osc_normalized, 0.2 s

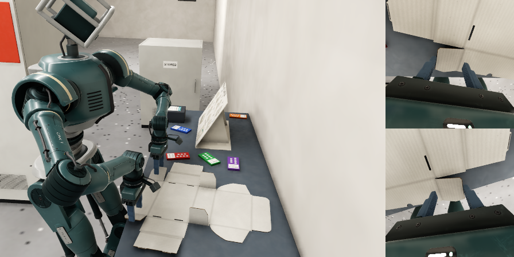R 294 -156 45, 0 4 -100, 0 -100 -4, 62. L 292 143 46, 0 -6 -100, 0 -100 6, 62. Base. Camera 627 -982 753, -15 90 -40, 98 18 4

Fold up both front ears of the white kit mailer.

[0.000, -0.051, -0.051, 0.000, 0.000, 0.000, -0.08, 0.001, 0.047, -0.058, 0.000, 0.000, 0.000, -0.09, 0.000, 0.000, 0.000]
